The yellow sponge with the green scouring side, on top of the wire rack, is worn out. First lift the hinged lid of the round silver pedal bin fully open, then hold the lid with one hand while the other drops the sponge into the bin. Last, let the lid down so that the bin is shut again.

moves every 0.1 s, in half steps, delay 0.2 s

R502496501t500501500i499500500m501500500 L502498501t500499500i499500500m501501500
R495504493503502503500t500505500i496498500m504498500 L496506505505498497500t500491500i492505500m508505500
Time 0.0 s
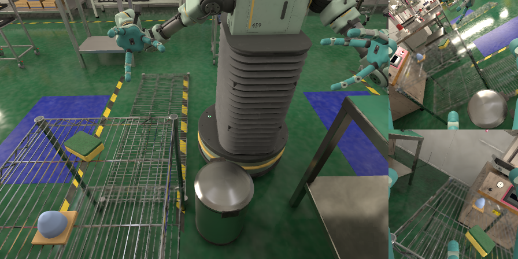C543 R458564407526507404404509475142t500418647i571541647m429541647e450599522 L595559388401514507507498600142t500582647i571459647m429459647e677595432

R487514481510504506500 L489518509517494493500t500488500i490506500m510506500
R481528464518506510500t500504500i496498500m504498500 L479530518528490490500t500489500i490506500m510506500
R479540455521508513500t500503501i496498501m504498501 L470538525536488486500t500492500i491505500m509505500
R478550449524510515500t500512503i485491504m515491504 L463536534539486483500t500494500i490506500m510505500
R480554447522512517500t500502501i496497501m504497501 L456532538540484482500t500495500i490506500m510505500
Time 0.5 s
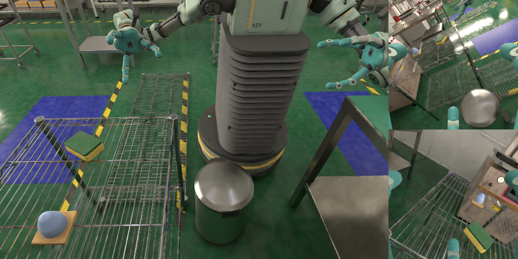C543 R455568402523516404403507478136t500424647i566538647m435538647e446594519 L592563390402519505502485599121t500569647i559466647m441466647e677597434

R480554447524514518500t500509501i487492502m513492502 L450524544540482482500t500495500i490505500m510505500
R481556446523514520500t500497499i502501499m498501499 L448520547541482483500t500493500i490506500m510506500
R481554446523516520500t500495498i508505497m492505497 L445516550540482485500t500492500i490506500m510506500
R479554445520516520500 L441516552540480485500t500492500i490506500m510506500e471508485
R478550443520518520500i507504498 L438518555539478483500t500492500i490506500m510506500e462510480
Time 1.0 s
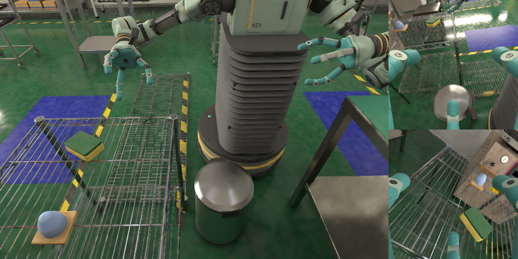C543 R451581390511534406401497487121t500429648i558533649m442533649e440588510 L581570399405530500487458590092t500559647i544474647m456474647e675599434

R475550444520518520500 L434524557539478483500t500492500i489506500m510506500
R469542444520518520500e480470432 L431538557537478482500t500491500i489506500m510506500
R461534444517518520500 L429554557537478482500t500489500i489506500m511506500
R454520446517518520500 L429572557534476482500t500488500i495503500m505503500
R447504451516520522500 L431590551531476482500t500488500i496502500m505503500
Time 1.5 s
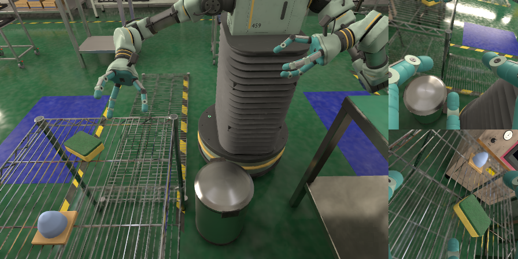C543 R444592378494547412401484498135t500424647i565538647m435538646e435582497 L567577410410543496467438572060t500546647i529483647m470482647e666601430

R444488461516520522500 L438604544526480483500t500487500e447552520
R441474470514520520500 L444614536520484483500t500496499i493504498m507504498e453556533
R445464481514518518500 L452620530513488485500t500490496i484509493m516509493e463558542
R451462486512516516500 L459624523506492484500t500496499i496502499m503502499e473554548
R457462491512514513500 L466628518499498486500t500498501i505498502m495498502e482550551
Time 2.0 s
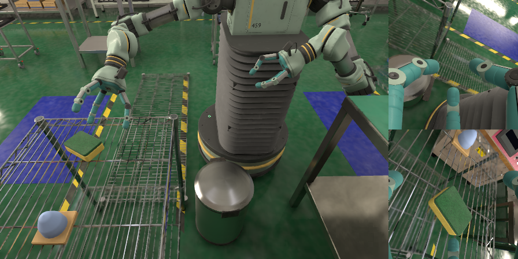C543 R432591369474554420405469509135t500424647i565538647m435538646e432572485 L554599418417555493450432554037t500531646i521488645m479488645e656612434

R460466491511512512500 L470630513493504486500e488544550
R464476490508510509500 L472632510486512488500i506497502e493540550
R469492486506506508500 L475632507480516490500
R478500489503504505500 L479630503474522490500
R490502494 L482626503470526492500
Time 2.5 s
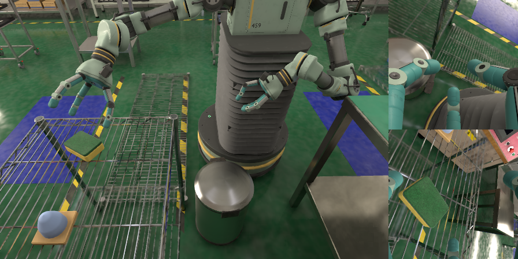C543 R422586367463557426409460515135t500424647i565538647m435538646e433570477 L547627421422562492446439559041t500529647i525486647m475486647e653621445

L487618499467530492500
L489608501466532494500
L491598498464532495500
L491590498466532497500
L493586496467532498500
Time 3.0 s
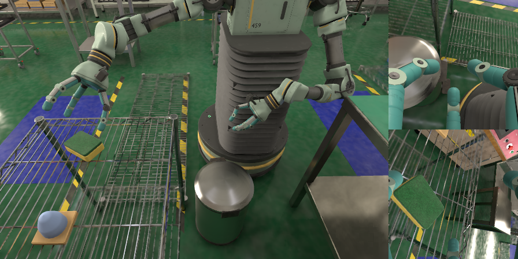C543 R421587366462557427410459515135t500424647i565538647m435538646e434571476 L544652421424564494459458581042t500529647i525486647m475486647e653624449

L494584498466530499500
L495584496469528499500e486504501
L495584496472526499500e482506503
L495574496476522500500e480504498
L497564497480518501500
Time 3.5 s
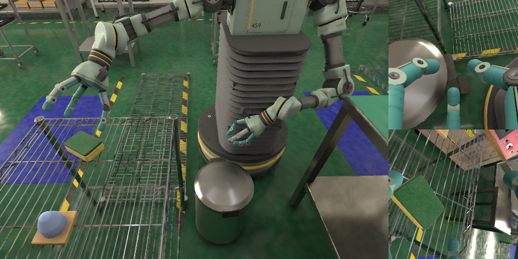C543 R421587366462557427410459515135t500424647i565538647m435538646e434571476 L542671420423564496478480595042t500529647i525486647m475486647e651624449

L498542499486512501500
L500522500
hold
hold
hold
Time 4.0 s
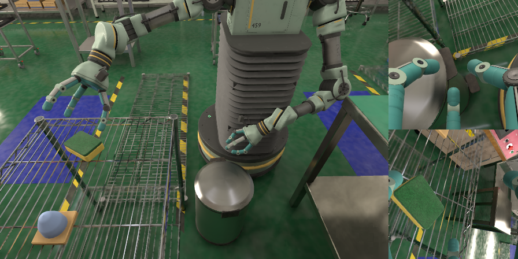C543 R421587366462557427410459515135t500424647i565538647m435538646e434571476 L541680419423564496486489598042t500529647i525486647m475486647e649625449

hold
hold
R503494503 L500496503
L502494504
R503492503
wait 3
R495516493 L502522501
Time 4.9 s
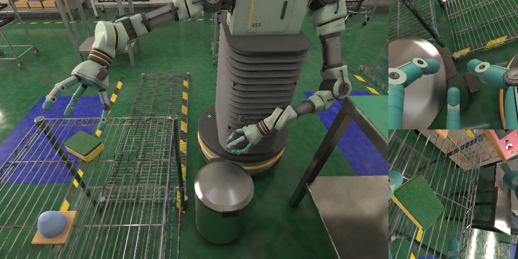C543 R421586366462557427410459515135t500424647i565538647m435538646e434571476 L542680420423564496486489598042t500529647i525486647m475486647e650625449

R490534484 L500546503
R487556475500502500500 L492568503
R487560475 L479568503
R490560478 L459550498
R492556485 L445530497
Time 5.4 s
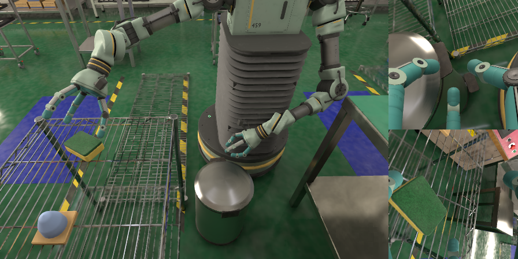C543 R419595362461557428410459516135t500424647i565538647m435538646e436576473 L540690420423563497486489598042t500529647i525486647m475486647e645626450

R495550490 L443512495
R498540493 L451502495
R500522497 L470498498
hold
hold
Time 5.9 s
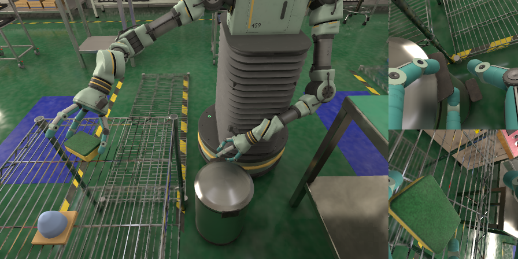C543 R418604360461557428410459516135t500424647i565538647m435538646e439583472 L530693419423563497486489598042t500529647i525486647m475486647e633627449

hold
Rt500505500i497498500m504497500 L501480498507498504500
Rt500513500i490494500m511494500 L504464495513494509500
Rm511494500 L506440490522490517500
R502496501t500508500i491495500m511494500 L508428485527486521500m502500499
Rt500504500i490494500m509495500 L507418483531484525500e530498502
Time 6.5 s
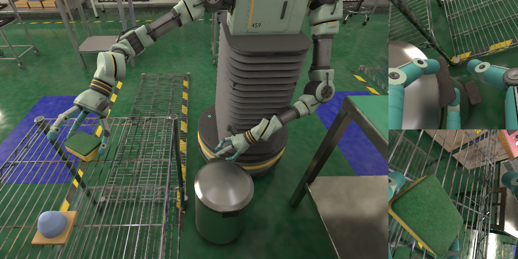C543 R417605360461557428410459516115t500435647i557533647m443533646e439583472 L530689418421561498484482597043t500529647i525486647m473486647e635627448

Rt500504500i496498500m505497500 L507416477534480525500
Rt500506500i496498500m504497500 L508418475534478525500m503499499
Rt500503500i499500500m501498500 L507420471534478525500
Rt500501501i494496500m507495501 L509422468533478523500
Rt500505500i488493499m513492500 L506424466533476523500m503500499
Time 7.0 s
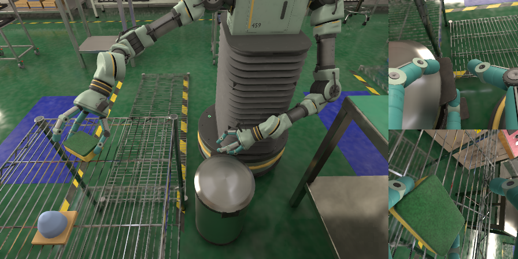C543 R417605360461557428410459516102t500440647i550529647m449530646e439583472 L531674414412548499477459588043t500529647i525486647m473485647e641626449

Rt500509500i486492499m516490499 L507424461533474521500
Rt500511500i488493499m515490499 L506428457534474519500m504500499
Rt500510500i492495499m511492499 L506428454534474519500
Ri496498500m507494500 L504430450532472518500m503501499
Ri499500500m504495499 L505432446534470516500
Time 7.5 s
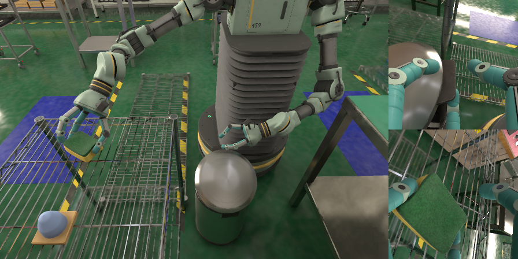C543 R418605360461557428410459516079t500444647i536521646m461525646e439583472 L532658406407535493471435570042t500529647i525486647m475485646e644626449

R502492501 L503434442532470515500
R506476502502496501500i502501501 L503436439533470513500
R511456502500492503500t500504500m502496500 L503440436532470512500m502502500e478502494
R529436504502488504500t500503500 L503444433533468511500e474502493
R549426505500484506500i502501500m501496500 L504448429533468508500e467502492
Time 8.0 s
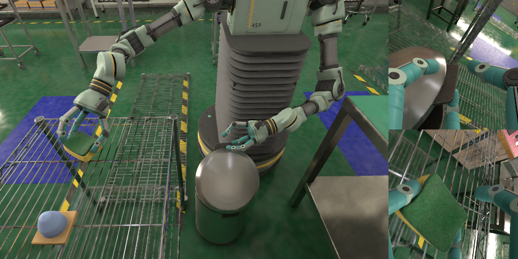C543 R418603360462557427410459515075t500447647i534520646m463524646e438581472 L532645393406528481466417545042t500529647i525486647m475485646e643625448

R571426507500480506500 L504450426533466505500e462496485
R587434507500476506500 L505452422533466505500
R600446508499472507500t500502500m502496500 L505456419533466502500
R605456507501470508500 L506460415533466502500
R611468510501468508500i501500500 L508466412533466499500m501501500
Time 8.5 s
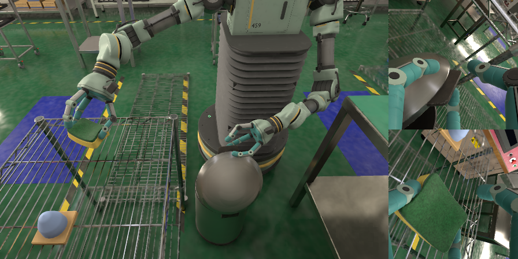C543 R430590360469556423411455503078t500447647i536521647m461525647e436575472 L533635378411529466464408516041t500529647i525486647m476486646e636625445

R611476510501466508500 L507470410532466496500
R613486511499466507500 L508476409532468494500
R611492513498468506500 L507480410531470492500m500500499
R611500513499470504500 L509486417529472491500m499500500
R609504513499472504500 L507490426525476490500
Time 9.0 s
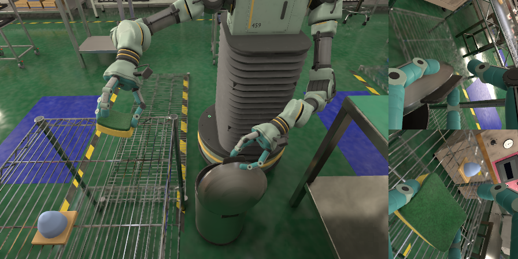C543 R453585362485555418415450482080t500446647i537521646m461526647e436575471 L535629358421540454462409485041t500529647i525486647m476486647e626619436

R600508511499474504500 L506494439521480492500
R587510510499478504500 L505496451517484493500
R557508508 L504498471m500499500
R530502505 L503496487
R510498504500498500500
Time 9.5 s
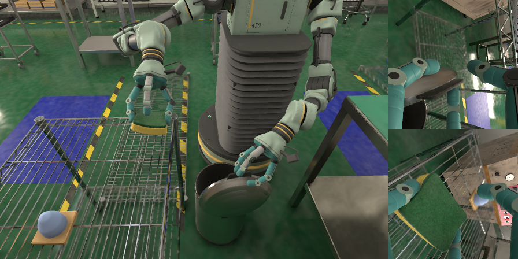C543 R474586364498554416422447468080t500446647i537521646m461526647e439580468 L536628344431553451461415464042t500529647i525486647m475486646e619610427

hold
hold
hold
hold
R534508506500492500500 L503500505t500494500i495503500m504503500
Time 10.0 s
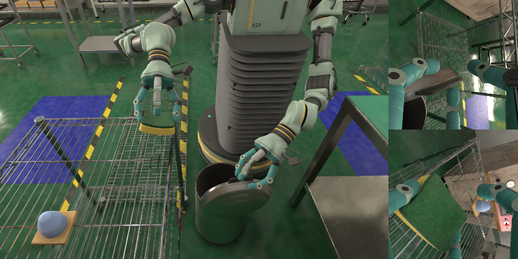C543 R477587364500554416422447466080t500446647i537521646m461526647e439580467 L536628343432554450461416463042t500529647i525486647m475485647e619610427

R570520511499484502500 L505502510500498500500
R604538514500476503500 L508504512t500494500
R613548517500474503500 L508504515t500494500i495503500m504502500
R615558518500474503500 L508504515t500494500i495503500m504502500
R612566521500474500500 L508504515501498498500t500494500i495503500m504502500
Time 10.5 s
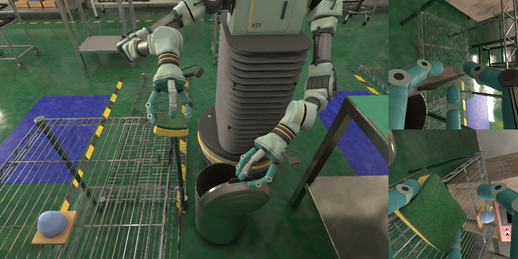C543 R490592366508554416427446458080t500446647i537521646m461526647e442586464 L537629344432554450461416463030t500522647i520489647m479488647e620611428

R606574521500476500500 Lt500494500i495503500m504503500
R599580520501476498500 L503498505t500494500i495503500m504503500
R591590521503478500500 Lt500494500i499500500m504503500
R584598520504480498500 Lt500494500m505502500
R575604521504482498500 Lt500494500i501499499m505502500
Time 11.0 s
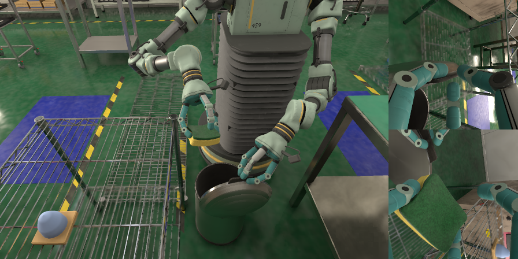C543 R512609370523554419436446445080t500446647i537521646m461526647e451600463 L538630346433554449461416462015t500513647i514493647m485492647e621612429

R569608521503484497500 Lt500494500m505502500
R561614522504484495500 Lt500500499m505503500
R552618522505486497500 Lm505503500
R542622521507486495500 Lt500501499m505503500
R534622519508488497500e524530524 Lt500494498i496502499m503502498
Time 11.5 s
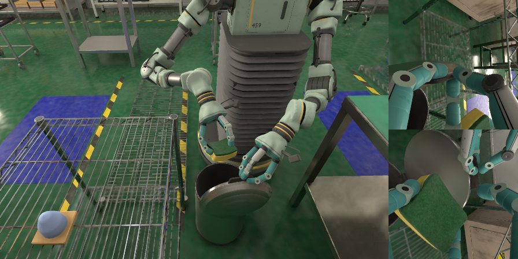C543 R527632374534556424442449436080t500446647i537521646m461526647e460612469 L538630346433554449461416462009t500510647i515492646m491495647e621612429

R525626520508490497500e521526518 Lt500490496i491504496m506503495
R520626517508492497500e521522513 Lt500488495i487506494m509505493
R515628519510492495500
R510626516511494494500 Li490504495
R502624515510496495500 L503500503t500492496m509506494
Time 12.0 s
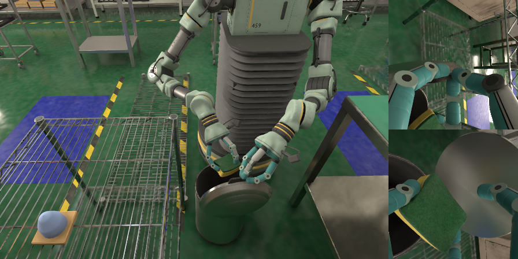C543 R532659378541559431445455429080t500446647i537521646m461526647e465618474 L538630346433554449461416462003t500506646i513495646m493495646e621612429

R498620514508498497500 Li490502495
R495610512507498498500
R495596509507500498500 L503500503500500500500
R496578505
R497560503504500498500
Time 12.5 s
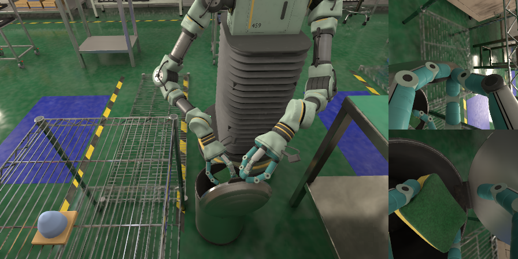C543 R532684380544562435446461425080t500446647i537521646m461526647e470621473 L538630346433554449461416462003t500506646i513495646m493495646e621612429

R500538503
hold
Lt500493497i489501495m509507494
hold
hold
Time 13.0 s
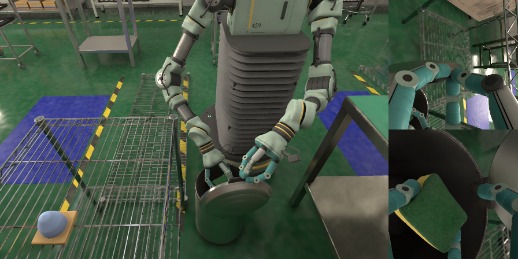C543 R532693381545563437445463425080t500446647i537521646m461526647e473622470 L538630346433554450461416462003t500506646i513494646m493495646e621612429

Rt500501500i503502501m500497500
Rt500491502i514508503m489504502
Rt500481501i526515501m476511501
Rt500482500i527516499m475512499
Rt500485498m480510497 Li488500494
Rt500490499m491505498
Rt500494499
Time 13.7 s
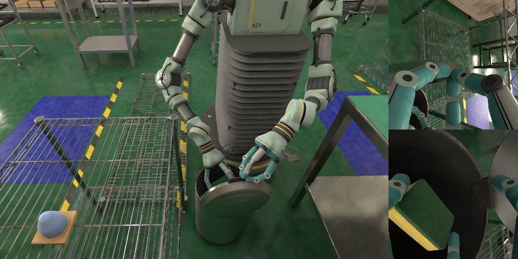C543 R532693381545563437445463425129t500427648i562536648m438536648e473622470 L538630346433554450461416462003t500506646i513494646m493495646e621612429

hold
Rt500501500
Rt500502500
R495484509
R483462525499502502500
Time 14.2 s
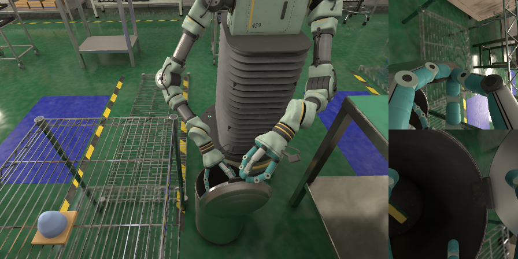C543 R532693381545563437445463425142t500420647i567539647m432540647e473622470 L538630346433554450461416462003t500506646i513494646m492495646e621612429

R469438547497502503500
R456426568495502503500
R447424581493502505500
R441430589492504503500 Li487499494m508508494
R438438595492504503500
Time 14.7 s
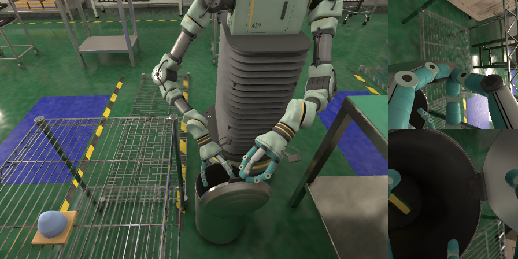C543 R525682390543563435445461426141t500422647i567539647m432540647e464619483 L538630346433554450461416462003t500506646i513494646m493495646e621612429

R435448598490504505500
R434456599490504505500
R433464601492504506500
R434470599492504506500
R437476593492504506500
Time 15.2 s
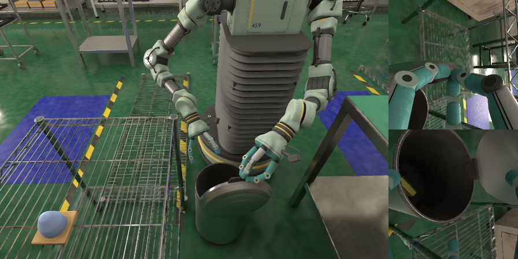C543 R513672408539560430445455430141t500422647i567539647m432540647e454609507 L538630346433554450461416462003t500505646i513494646m492496646e621612429

R446482583493504505500
R454486571493504505500
R465492552
R481494531
hold
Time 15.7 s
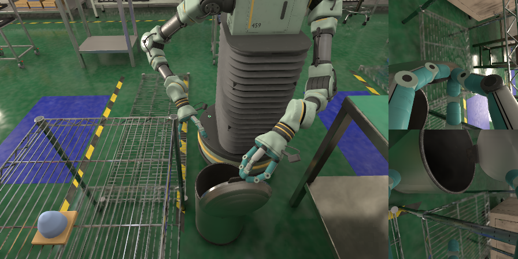C543 R501668426535558427445450433141t500422647i567539647m432540647e452599525 L538630346433554450461416462003t500505646i513494646m492496646e621612429

R499498504
Lm509506494
hold
L502500510496502502500t500497498i494500497m505503497
L499500526492508503500t500501500i500501500m500501500
L497500548482514505500t500502500i501499500m499500500
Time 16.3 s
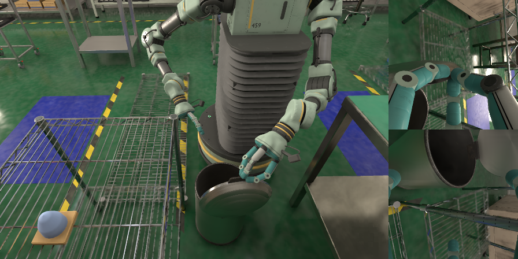C543 R499668429535558426444449434141t500422647i567539647m432540647e452598527 L538630346432554450461416462003t500505646i513494646m492496646e621612429

L493500568475522507500t500503500i502498500m497499500
L491504580468526509500t500503500i503497500m496498500
L489506586467530511500t500512500i507494500m492495500
L490510587466532508500t500520500i516489500m486491501
L490514587465534507500t500518500i519487500m487492501
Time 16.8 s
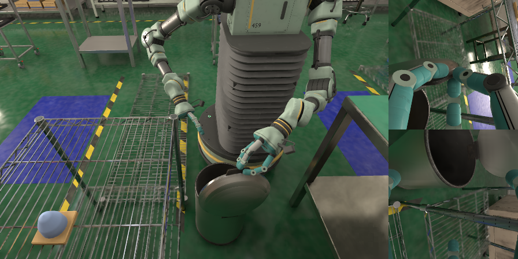C543 R499668428535558426444449434141t500422647i567539647m432540647e452598527 L536630357424543451461410480010t500509646i516492646m489495645e628620438

L492522588465534504500i513492500
L494530588466534502500i504497500m495497500
L496536587466532499500i498501500
L498540584466532497500m499499500
L498542581467532495500
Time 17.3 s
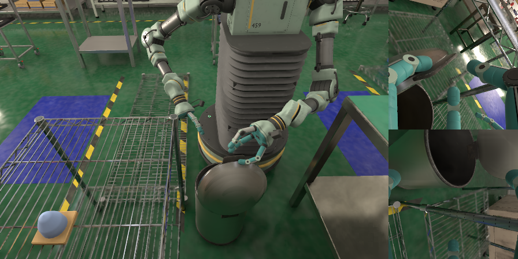C543 R499668429535558426444449434141t500422647i567539647m432540647e452598527 L534634375413530462463408513048t500529647i533481646m475486646e638625445

L499546577466532494500
L498548572467532492500
L497554570465532491500i498501500
L497554567465532488500i497502500
L497558564465530485500i495503500
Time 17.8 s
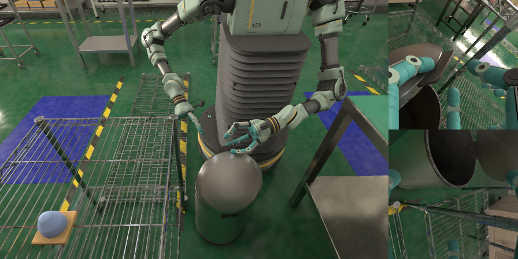C543 R499668428535558426444449434141t500422647i567539647m432540647e452598527 L533644392407526476465416543046t500529647i531482646m475486646e646624446

L498560560465530485500
L497564555466528484500
L498566551465528482500
L495566549466528481500
L496568544465526480500
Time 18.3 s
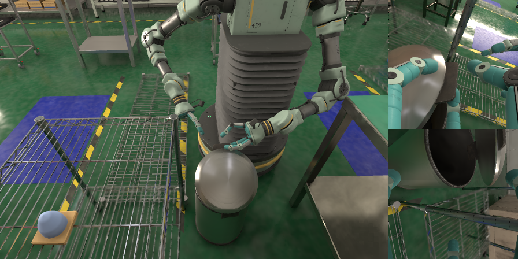C543 R499668428535558426444449434141t500422647i567539647m432540647e452598527 L532658405406532489469434568043t500529647i526485646m474485647e646624447

L495570539465524480500i499500501
L495572536464524477500m501500500
L494574532464522477500
L493574529466522475500
L495574524467520477500
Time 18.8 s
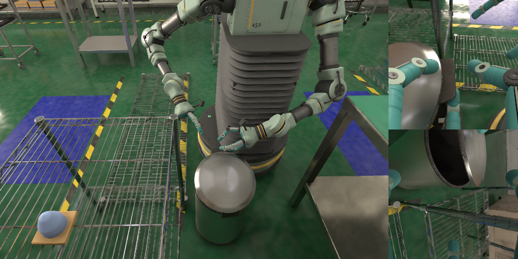C543 R499668428535558426444449434141t500422647i567539647m432540647e452598527 L531673414410544496476458588043t500529647i525485647m474485647e642625446

L494568519470518476500
L495560514475514480500m502501500
L496550510478510483500
L498540509482508487500
L510526506488506489500
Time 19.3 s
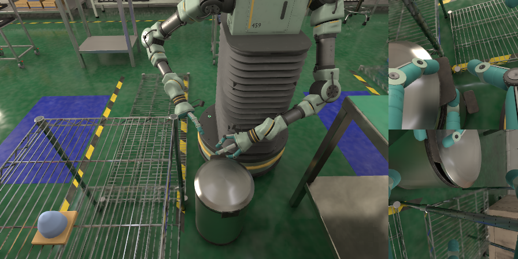C543 R499668428535558426444449434141t500422647i567539647m432540647e452598527 L530689418418557497483482597043t500529647i525485647m474485647e636625446

L529514507m502501499
L553496506
L570476508m500500499e575498515
L567450508m499500500e583494514
L552424508e576490511
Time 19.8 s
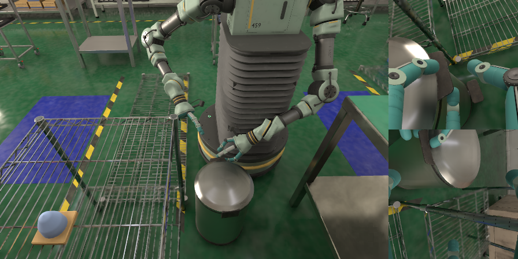C543 R499668428535558426444449434141t500422647i567539647m432540647e452598527 L535693420421562495486489598041t500529647i525485647m476486646e641625447

L530406505e561484500
L516398506
L509396508
L509396514
L510398519
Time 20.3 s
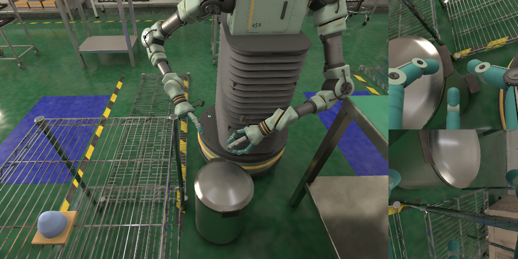C543 R499668429535558426444449434141t500422647i567539647m432540647e452598527 L543677421421562495486489598042t500529647i525485647m475486646e654623448

L510402522
L509410524
L509420524
L508440518
L506464511
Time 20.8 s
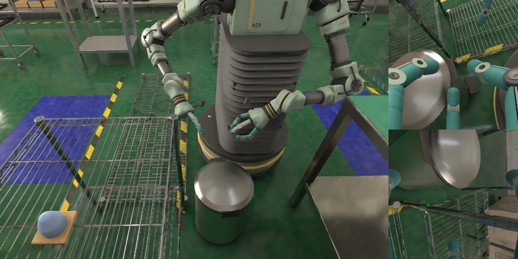C543 R499668428535558426444449434141t500422647i567539647m432540647e452598527 L545657425421562495485489598042t500529647i525485647m475486646e659619446

hold
hold
hold
hold
hold
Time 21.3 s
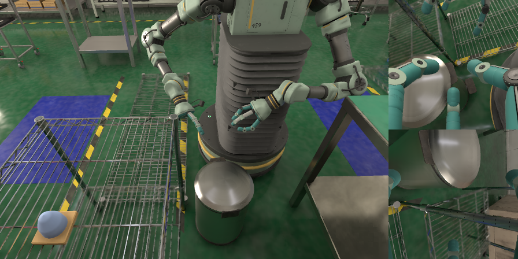C543 R499668428535558426444449434141t500422647i567539647m432540647e452598527 L546651426421562495486489598042t500529647i525485647m475486646e661618445

hold
hold
hold
hold
hold
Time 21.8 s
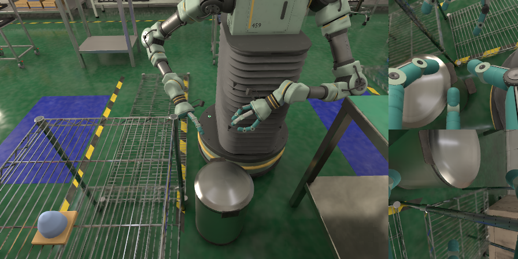C543 R499668428535558426444449434141t500422647i567539647m432540647e452598527 L546651426421562495486489598042t500529647i525485647m475486646e661618445

hold
hold
hold
hold
hold
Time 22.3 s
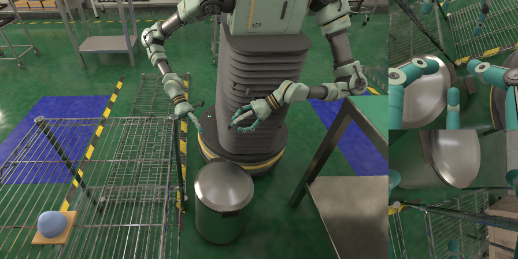C543 R499668428535558426444449434141t500422647i567539647m432540647e452598527 L546651426421562495486489598042t500529647i525485647m475486646e661618445

done
